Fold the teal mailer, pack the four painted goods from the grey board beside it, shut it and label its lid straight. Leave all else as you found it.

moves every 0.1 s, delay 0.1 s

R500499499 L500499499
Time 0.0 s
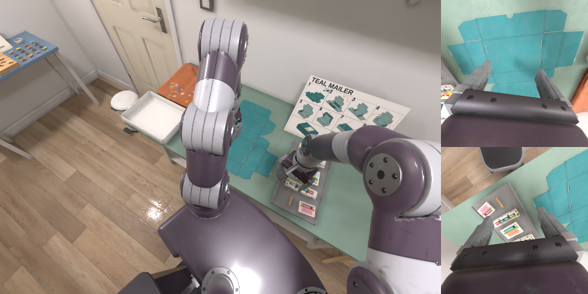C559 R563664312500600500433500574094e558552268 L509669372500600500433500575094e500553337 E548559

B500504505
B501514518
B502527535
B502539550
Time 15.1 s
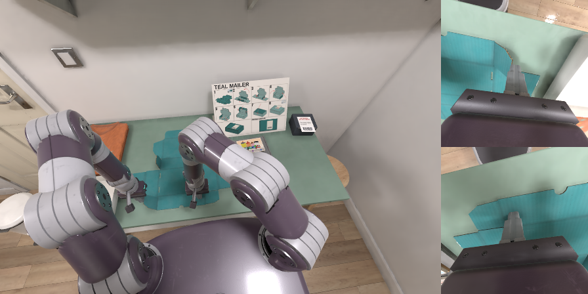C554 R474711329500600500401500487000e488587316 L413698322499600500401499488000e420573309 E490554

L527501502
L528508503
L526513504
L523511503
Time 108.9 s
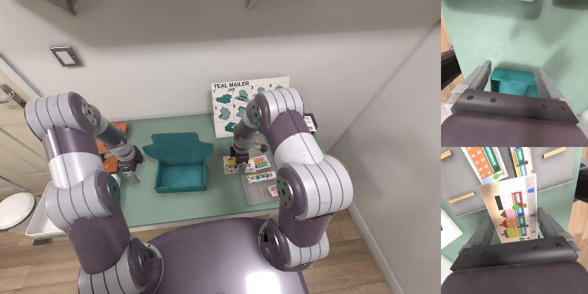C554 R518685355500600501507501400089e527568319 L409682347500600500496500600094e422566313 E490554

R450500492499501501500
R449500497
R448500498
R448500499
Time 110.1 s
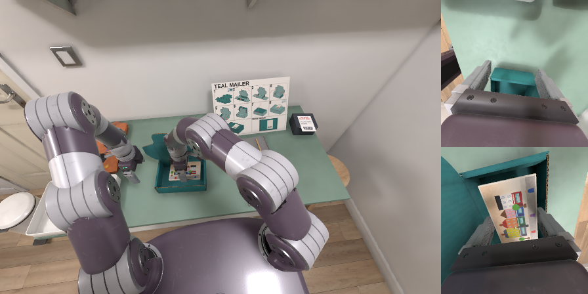C554 R457693351501600499505499400089e492586317 L410682347500600500496500600094e423566313 E490554

R496532501501500501500
R500522499
R501512499
R501506499
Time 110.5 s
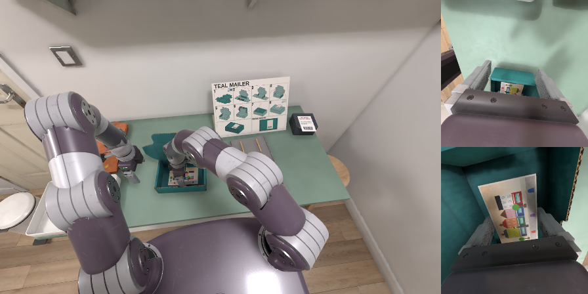C554 R453707351500600500505500400089e488599318 L410682347500600500496500600094e423566313 E490554

R500503500500500500510
hold
hold
hold
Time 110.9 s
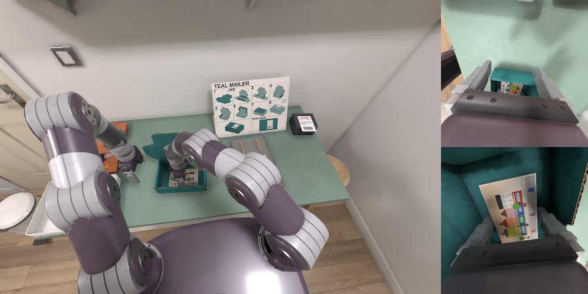C554 R453709352500600500505500400094e488601319 L410682347500600500496500600094e423566313 E490554

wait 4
R502500499
hold
R502499500
hold
hold
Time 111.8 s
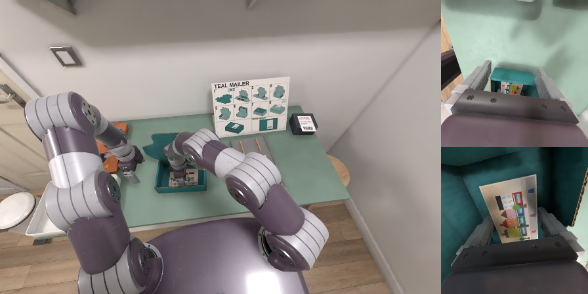C554 R453709352500600500505500400094e488601319 L410682347500600500496500600094e423566313 E490554

R501491499
R501482499
R502470498
R506461496
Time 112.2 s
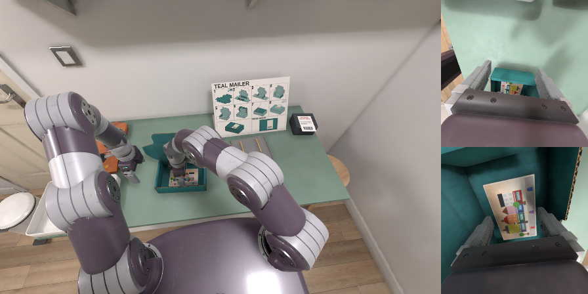C554 R454704351500600500505500400094e489598318 L410682347500600500496500600094e423566313 E490554

R513457493
R522460491
R534471493
R544484497
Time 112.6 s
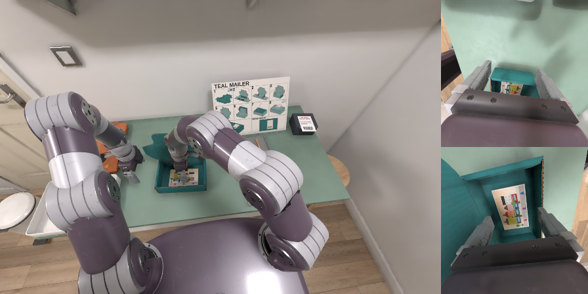C554 R460687349499600501505501400094e494581315 L410682347501600500496500600094e423566313 E490554

R550493499
R553497501
R554498501
R554498501
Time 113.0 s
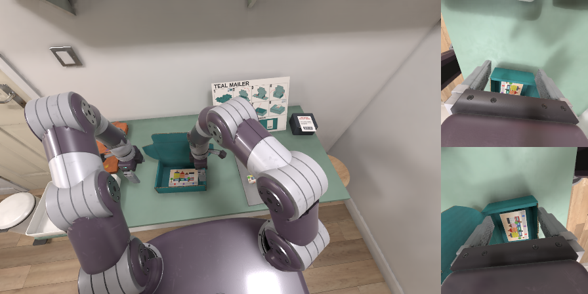C554 R482684349499600500505500400094e505572315 L410682347501600500496500600094e423566313 E490554

R554498501
R553498503
R553498506500498499500
R553498510500497499500
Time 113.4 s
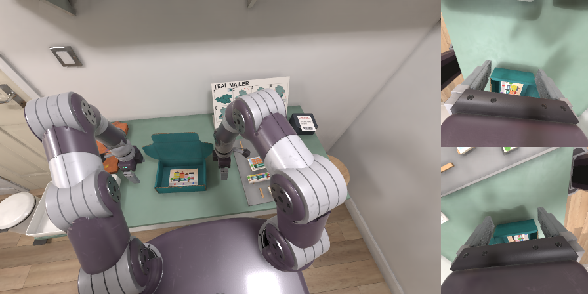C554 R505683351499600500506500400094e518567317 L410682347500600500496500600094e423566313 E490554

R551498515500495499500
R549498520500494499500
R548498523500493499500
R547497524501492499500
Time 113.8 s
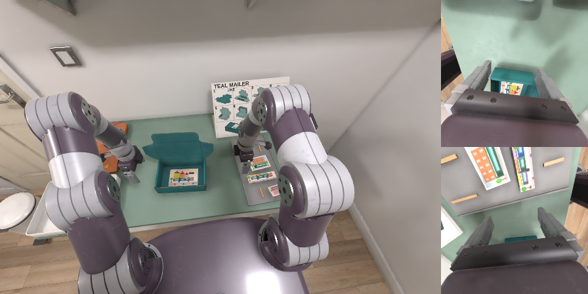C554 R526682358499600500514500401094e531566320 L409682347500600500496500600094e422566313 E490554

R546497523501492499500
R542498522500493499500
R532499516500495499500
R520499510501497499500 L500499499
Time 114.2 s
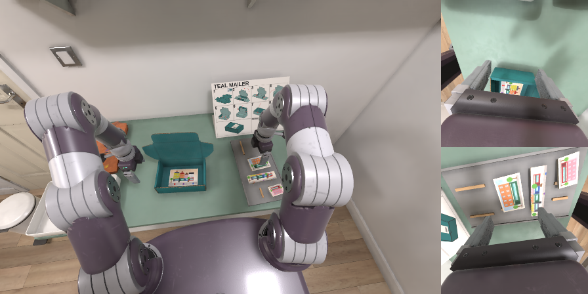C554 R545682368499600499525500403094e542569325 L409682347500600500496500600094e422566313 E490554

R510499504
hold
hold
hold
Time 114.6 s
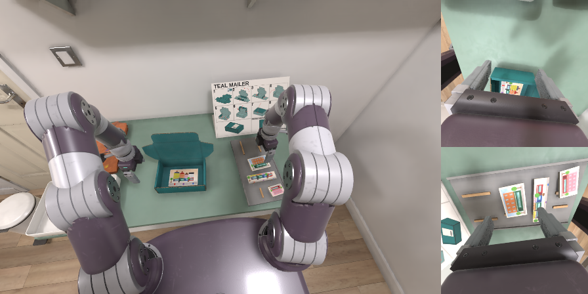C554 R548682370500600500527500404094e545570326 L409682347500600500496500600094e422566313 E490554

hold
R500499499
R499499499
hold
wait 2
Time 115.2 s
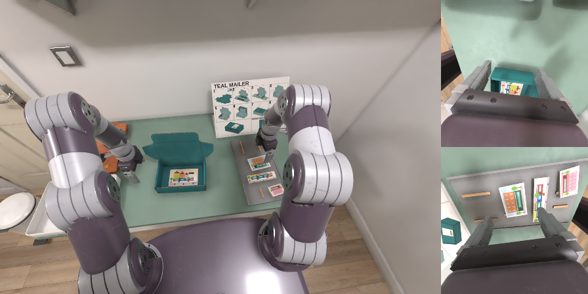C554 R548682370500600500527500404094e545570326 L409682347500600500496500600094e422566313 E490554

R500507499500500500492
R500516499
R500528499
R500536500
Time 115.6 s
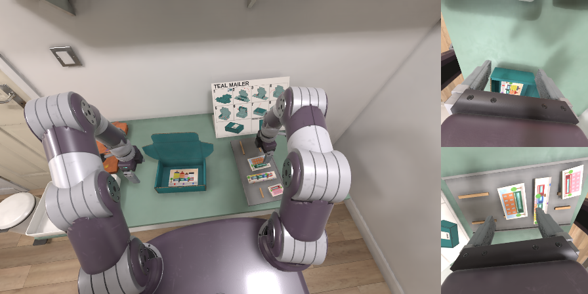C554 R548687371500600500527500404086e545573328 L409682347500600500496500600094e422566313 E490554

R500533499
R501525498
R501518499
R500515499
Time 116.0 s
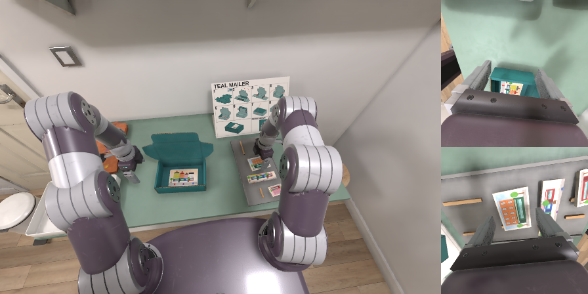C554 R548700370500600499527499404086e546583332 L409682347500600500496500600094e422566313 E490554

R500513499
R500511499
R500506499
hold
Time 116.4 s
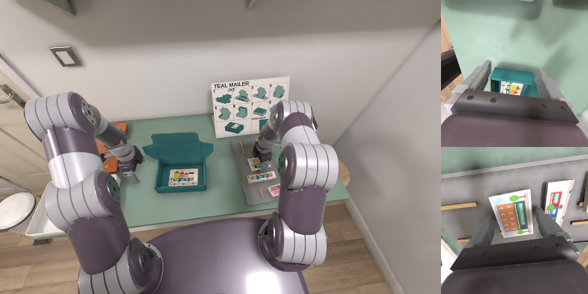C554 R548706370500600500527500404086e546588334 L409682347500600500496500600094e422566313 E490554

hold
R500499499500500500460
R500499499500500500460
R500499500500500500460
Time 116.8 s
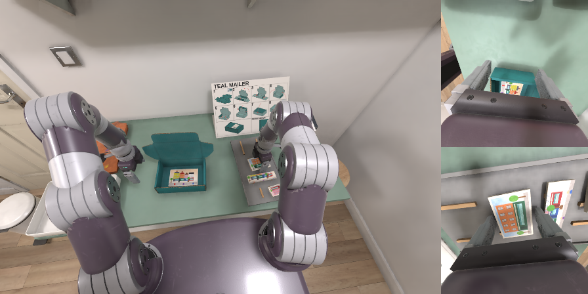C554 R548706370500600500527500404071e546589335 L409682347500600500496500600094e422566313 E490554

R500499500500500500490
R500498499500500500490
R500494499500500500490
R500489499e499495494 Le500501501
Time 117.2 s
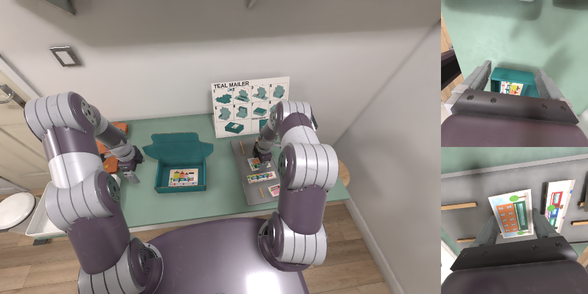C554 R548706370500600500526500404071e546589335 L409682347500600500496500600094e422566313 E490554

R500482499
R500477499
R500480499
R500487499
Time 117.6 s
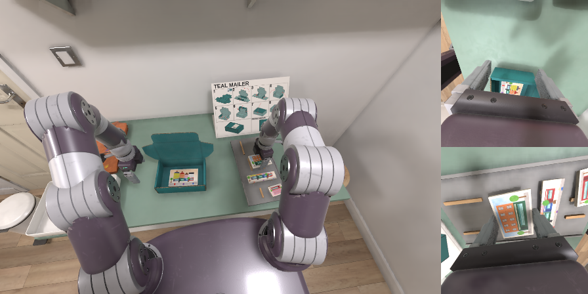C554 R548698370500600500526500404071e546584332 L409682347500600500496500600094e422566313 E490554

R500493499
hold
hold
hold
R495494496
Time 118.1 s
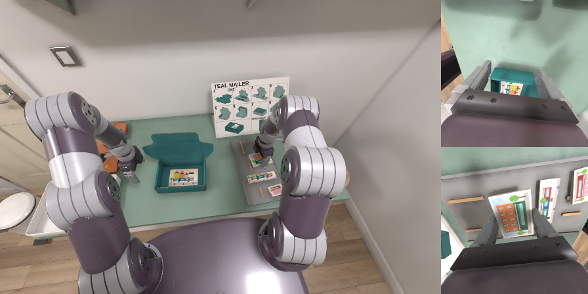C554 R548696370500600500526500404071e545581330 L409682347500600500496500600094e422566313 E490554

R489488491
R478482484500502500500
R468478479500503500500
R461481475500505500500
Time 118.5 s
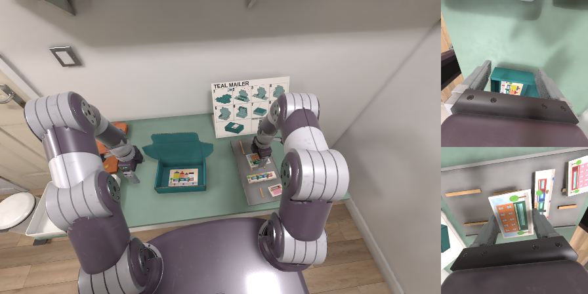C554 R543691367500600500525500403071e542576327 L409682347500600500496500600094e422566313 E490554

R457487473499508501500
R454492474499510501500
R452496477499509501500
R450498482499507501500
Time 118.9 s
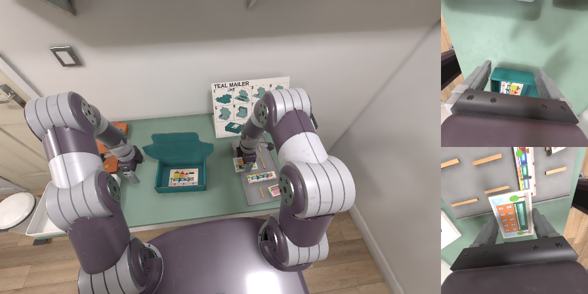C554 R524685356501600501514501401071e531568320 L409682347500600500496500600094e423566313 E490554

R449499488500506501500
R447500493
R446500497500501501500
R447501498
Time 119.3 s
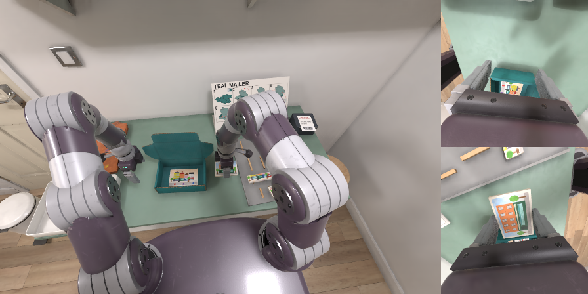C554 R502685351501600501506501400071e517568317 L409682347500600500496500600094e423566313 E490554

R447501499
R447500499
R447500500
R448503500
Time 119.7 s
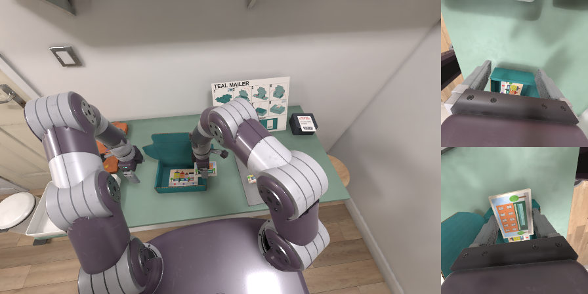C554 R478685350501600500505500400071e505573315 L410682347500600500496500600094e423566313 E490554

R452509501
R461521502500500501500
R471533503
R483537503
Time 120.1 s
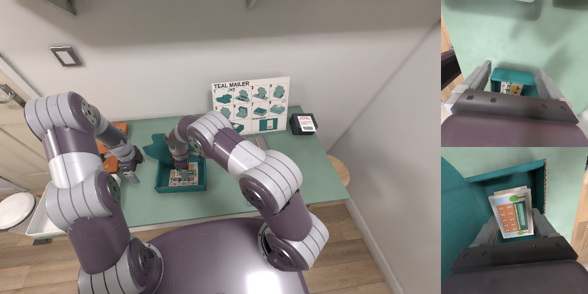C554 R458690351501600500505500400071e493584316 L410682347500600500496500600094e423566313 E490554

R494534501
R499524500
R501514500
R501507499
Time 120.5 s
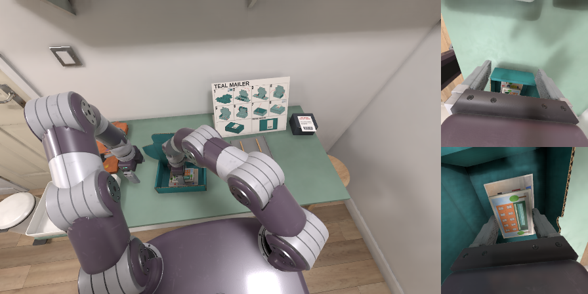C554 R453704351500600500505500400071e488597318 L410682347500600500496500600094e423566313 E490554

R501504499500500500510
hold
R501500500
hold
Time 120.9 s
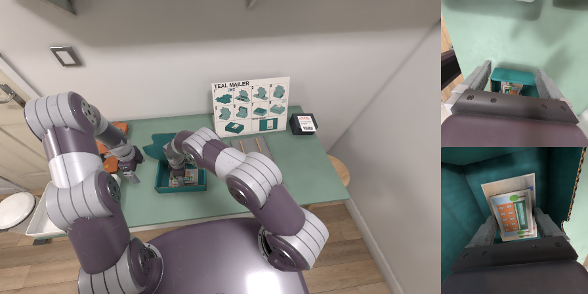C554 R453707352501600500505500400081e488599318 L410682347500600500496500600094e423566313 E490554

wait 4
R502499499
hold
hold
hold
R501492499
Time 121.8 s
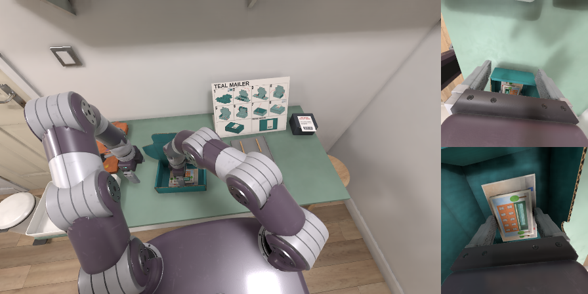C554 R453707352500600500505500400081e488599318 L410682347500600500496500600094e423566313 E490554

R502483499
R503472498
R505464497
R512461494
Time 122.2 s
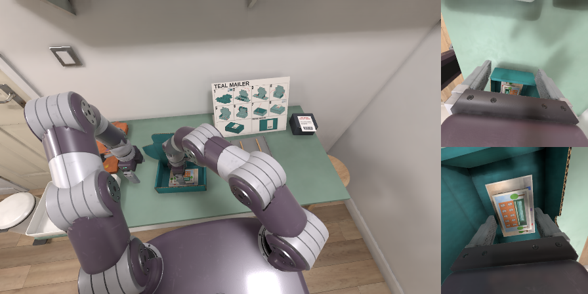C554 R454700351500600500505500400081e489593317 L410682347500600500496500600094e423566313 E490554

R522463491500500500500
R533474492
R542486496
R548494500
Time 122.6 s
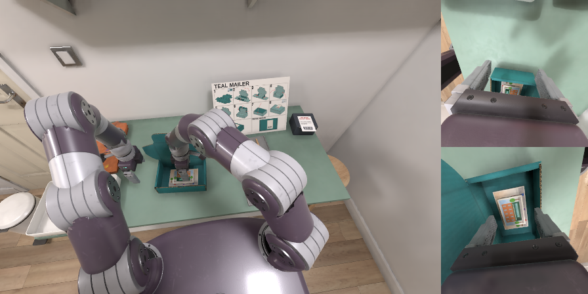C554 R462685349500600501505501400081e496578314 L410682347501600500496500600094e423566313 E490554

R551497501
R552497501
R552497501500500499513
R552498501
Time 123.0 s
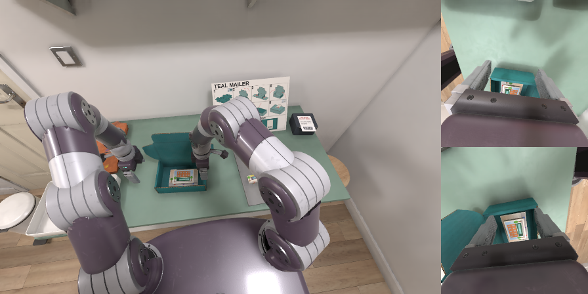C554 R483684349499600500505500400081e508570315 L410682347501600500496500600094e423566313 E490554

R552498501500499499500
R552498500500498499500
R552498500500497499500
R551497500500496499500
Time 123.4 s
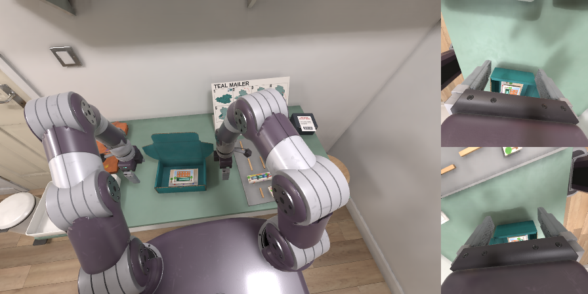C554 R506683350499600500507500400094e521566316 L410682347500600500496500600094e423566313 E490554

R551498500500496499500
R552498499500496499500e529498499
R552498499500496499500e529500497 Le501502500
R549498499500496499500
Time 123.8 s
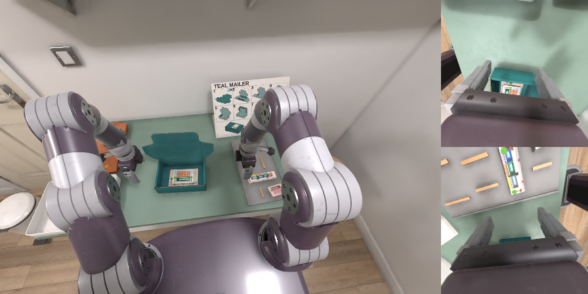C554 R528682350499600500513500401094e534563316 L409681347500600500496500600094e423565313 E490554

R545498500500496499500
R534498500
R522499500500499499500
R511499499500499499500
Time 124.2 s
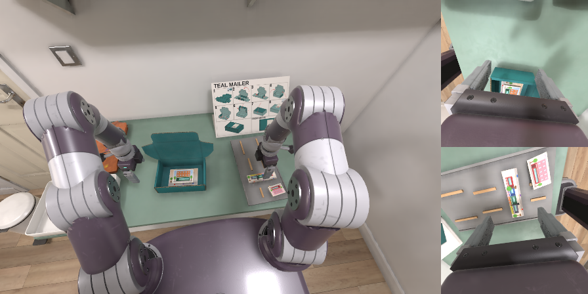C554 R546681350499600500518500402094e544563315 L409681347500600500496500600094e422565313 E490554

hold
hold
hold
hold
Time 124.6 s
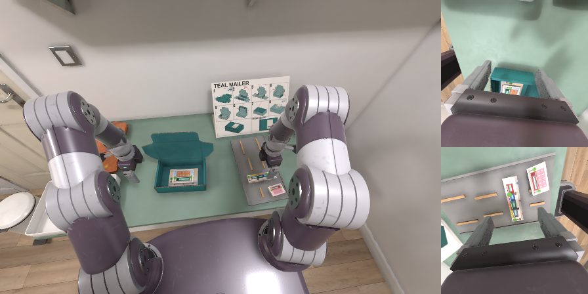C554 R549681350500600500519500402094e546563315 L409681347500600500496500600094e423565313 E490554

R500500499
R499500499
hold
hold
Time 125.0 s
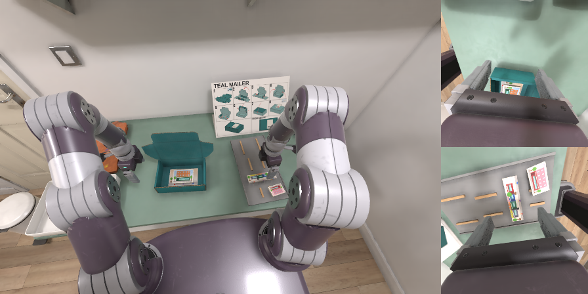C554 R549681350500600500519500402094e546563315 L409681347500600500496500600094e422565313 E490554

hold
R500507499500500500460e501503508 Le499498503
R500516499
R501528500
R501537500
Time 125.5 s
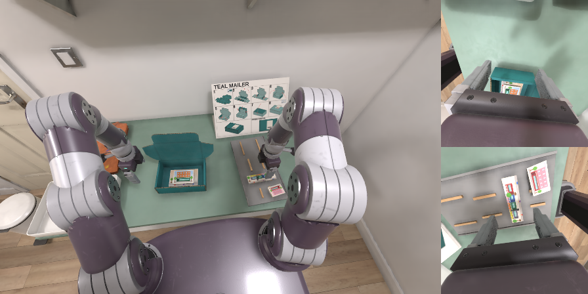C554 R549686350500600500519500402061e546567319 L409683347500600500496500600094e422566314 E490554

R500533499
R500524499
R500518499
R500515498
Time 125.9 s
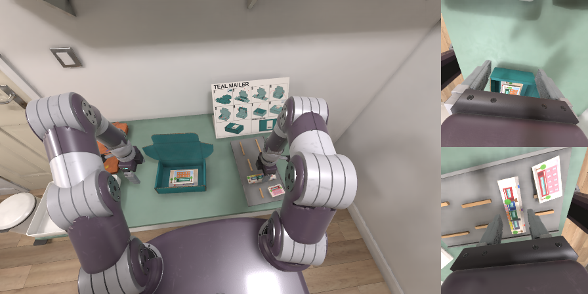C554 R549700350500600499519499402054e547578325 L409683347500600500496500600094e422566313 E490554

R500513499
R501511500
R501506499
hold
